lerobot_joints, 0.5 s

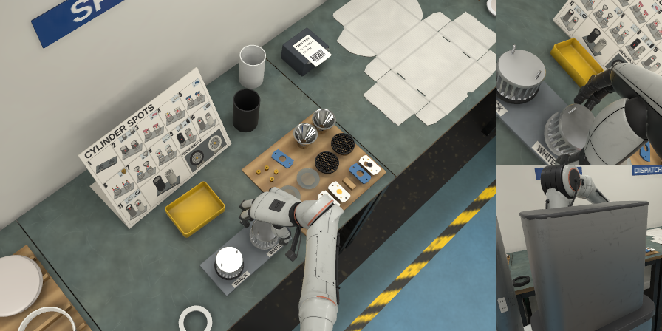R joints 58 6 107 21 67 -104, 431 -359 65, -2 0 -100, 99 14 -2, 93, tips 22 9 177, 34 123 178, 8 123 178, -14 58 89, -31 56 83. Torso joints 325. Base. Camera 156 124 1566, 27 -36 -89, -75 -66 4
{"j1.pos": 58.3, "j2.pos": 5.9, "j3.pos": 107.5, "j4.pos": 21.3, "j5.pos": 67.5, "j6.pos": -104.1, "grip.pos": 68, "thumb_x.pos": 21.5, "thumb_y.pos": 9.2, "thumb_z.pos": 176.6, "index_x.pos": 34.0, "index_y.pos": 123.3, "index_z.pos": 177.9, "middle_x.pos": 8.4, "middle_y.pos": 123.1, "middle_z.pos": 178.0, "ring_x.pos": -14.1, "ring_y.pos": 57.6, "ring_z.pos": 88.7, "little_x.pos": -30.6, "little_y.pos": 55.9, "little_z.pos": 82.6, "t1.pos": 325.2, "forward.pos": 0.0, "left.pos": 0.0, "turn_left.pos": 0.0}

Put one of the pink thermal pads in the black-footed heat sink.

{"j1.pos": 58.3, "j2.pos": 5.2, "j3.pos": 106.7, "j4.pos": 20.4, "j5.pos": 68.3, "j6.pos": -102.6, "grip.pos": 60, "thumb_x.pos": 21.5, "thumb_y.pos": 14.5, "thumb_z.pos": 176.6, "index_x.pos": 34.0, "index_y.pos": 117.3, "index_z.pos": 177.9, "middle_x.pos": 9.0, "middle_y.pos": 117.7, "middle_z.pos": 178.1, "ring_x.pos": -14.1, "ring_y.pos": 57.5, "ring_z.pos": 93.1, "little_x.pos": -29.6, "little_y.pos": 55.9, "little_z.pos": 84.5, "t1.pos": 325.2, "forward.pos": 0.0, "left.pos": -0.1, "turn_left.pos": 0.0}
